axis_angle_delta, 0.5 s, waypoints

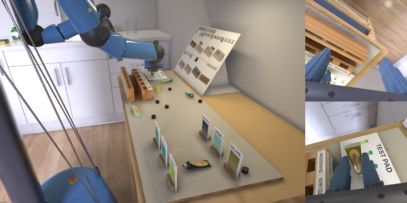R 607 51 67, 38 74 -56, 89 -46 0, 24. L 434 139 141, 17 -3 -99, 0 100 -3, 94. Base. Camera -3 -861 387, 50 75 -43, 83 -56 -3

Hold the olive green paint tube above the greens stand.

right position: 0.0 0.0 0.1; gripper: 2.2
left position: 0.0 0.0 0.0; rotation: -0.27 0.96 -0.03 0.8
base: 0.0 0.0 0.0
